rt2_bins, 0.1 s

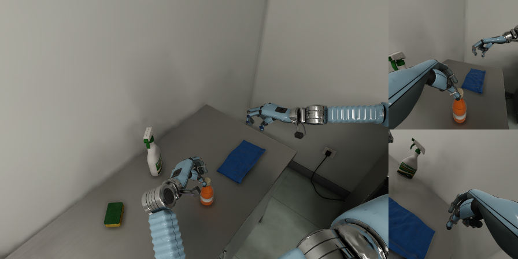R 631 23 142, 17 15 -97, 74 63 23, 33, tips 16 65 127, 26 114 128, 7 114 127, -10 63 72, -20 61 62. L 434 328 156, -15 -56 -82, -97 26 0, 35, tips 17 -64 127, 25 -115 127, 7 -117 127, -11 -118 122, -28 -121 106. Camera -20 458 873, 69 -16 -71, -26 -96 -3

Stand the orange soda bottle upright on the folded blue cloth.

0 128 128 128 128 128 128 178 128 128 128 128 128 128 128 128 128 128 128 128 128 128 128 127 125 124 128 128 128 161 128 128 128 128 128 128 128 128 128 128 128 128 128 128 128
